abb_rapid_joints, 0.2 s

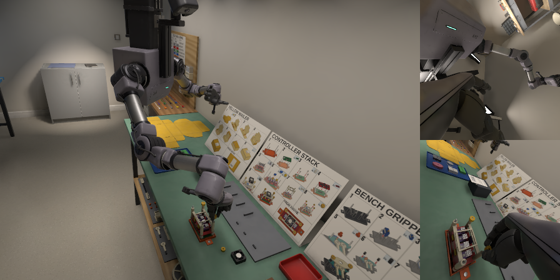R joints 43 33 58 63 -109 -90, 539 -457 103, 0 0 -100, 10 99 0, 7, tips 16 36 125, 21 58 125, 5 59 126, -12 42 56, -28 40 51. L joints -11 53 138 158 -36 -166, 359 107 349, 74 -64 18, 66 65 -39, 96, tips 15 12 123, 26 -105 124, 5 -106 125, -16 -106 122, -40 -102 103. Torso joints 471. Base. Camera 694 -1106 727, -26 86 -44, 95 32 7
T_ROB_R: MoveAbsJ [43.2,32.9,58.1,62.7,-108.7,-89.8], vmax, fine, tool0;
T_ROB_R: g_MoveTo 7.3;
T_ROB_R: Set_thumb [15.7,36.4,124.6];
T_ROB_R: Set_index [21.5,58.4,124.8];
T_ROB_R: Set_middle [5.0,58.9,125.7];
T_ROB_R: Set_ring [-11.7,42.4,56.0];
T_ROB_R: Set_little [-27.7,40.0,50.8];
T_ROB_L: MoveAbsJ [-11.1,52.7,138.3,158.2,-36.4,-166.3], vmax, fine, tool0;
T_ROB_L: g_MoveTo 96.0;
T_ROB_L: Set_thumb [15.1,12.0,123.1];
T_ROB_L: Set_index [25.9,-105.5,124.4];
T_ROB_L: Set_middle [5.0,-106.2,125.3];
T_ROB_L: Set_ring [-16.1,-106.3,121.7];
T_ROB_L: Set_little [-39.7,-102.1,103.2];
Set_torso [471.0];
Set_base [0.0,0.0,0.0];

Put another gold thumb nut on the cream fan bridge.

T_ROB_R: MoveAbsJ [42.5,33.2,59.1,63.1,-108.3,-89.4], vmax, fine, tool0;
T_ROB_R: g_MoveTo 0.0;
T_ROB_R: Set_thumb [16.5,48.3,120.7];
T_ROB_R: Set_index [21.5,54.3,123.4];
T_ROB_R: Set_middle [5.0,51.5,123.0];
T_ROB_R: Set_ring [-11.5,41.6,56.4];
T_ROB_R: Set_little [-27.3,39.3,51.4];
T_ROB_L: Set_thumb [15.0,12.0,123.1];
T_ROB_L: Set_index [25.9,-105.4,124.4];
Set_base [-0.1,0.0,0.0];
